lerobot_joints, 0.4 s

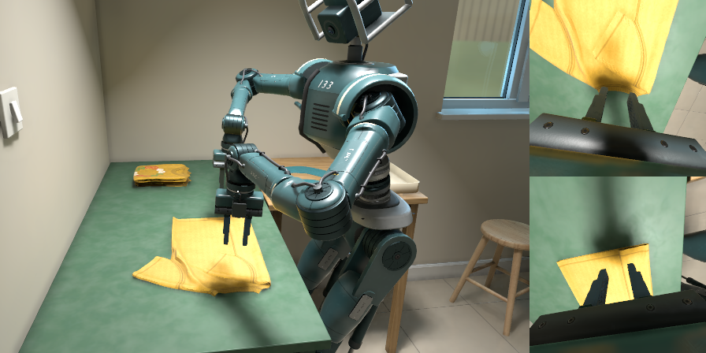R joints 87 57 -112 130 -112 72 -13, 336 -208 113, 8 -1 -100, -100 0 -8, 34. L joints 56 49 -74 126 63 -92 -24, 355 167 121, 7 -1 -100, -99 11 -8, 35. Torso joints 415. Base. Camera 467 1126 616, -17 -93 -33, -98 17 3
{"right_j1.pos": 87.4, "right_j2.pos": 57.1, "right_j3.pos": -111.8, "right_j4.pos": 130.4, "right_j5.pos": -111.8, "right_j6.pos": 72.3, "right_j7.pos": -12.5, "right_grip.pos": 31, "left_j1.pos": 56.1, "left_j2.pos": 49.0, "left_j3.pos": -73.8, "left_j4.pos": 126.0, "left_j5.pos": 62.6, "left_j6.pos": -92.5, "left_j7.pos": -23.6, "left_grip.pos": 31, "t1.pos": 415.4, "forward.pos": 0.0, "left.pos": 0.0, "turn_left.pos": 0.0}

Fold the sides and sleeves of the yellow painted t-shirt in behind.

{"right_j1.pos": 93.0, "right_j2.pos": 54.0, "right_j3.pos": -109.7, "right_j4.pos": 122.5, "right_j5.pos": -100.4, "right_j6.pos": 74.0, "right_j7.pos": -20.2, "right_grip.pos": 33, "left_j1.pos": 64.3, "left_j2.pos": 40.6, "left_j3.pos": -73.0, "left_j4.pos": 112.3, "left_j5.pos": 69.8, "left_j6.pos": -95.5, "left_j7.pos": -36.3, "left_grip.pos": 31, "t1.pos": 414.5, "forward.pos": -0.2, "left.pos": 0.1, "turn_left.pos": 0.0}
